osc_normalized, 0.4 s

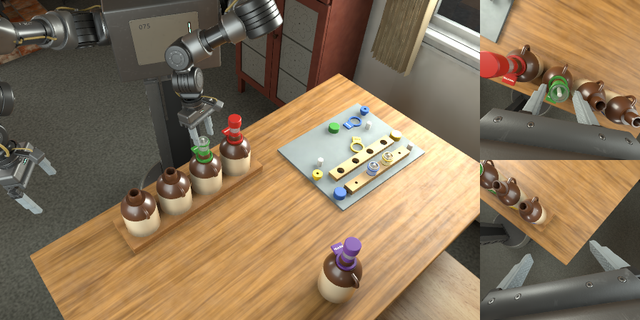R 601 -394 389, 6 25 -97, 97 -26 0, 110. L 420 47 278, 17 12 -98, 60 -80 0, 52. Base. Camera 1334 -84 1234, -63 17 -76, 26 96 0

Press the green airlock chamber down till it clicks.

[0.000, 0.000, 0.000, 0.000, 0.000, 0.000, -1.00, 0.004, 0.005, 0.004, 0.000, 0.000, 0.000, 0.53, 0.000, 0.000, 0.000]
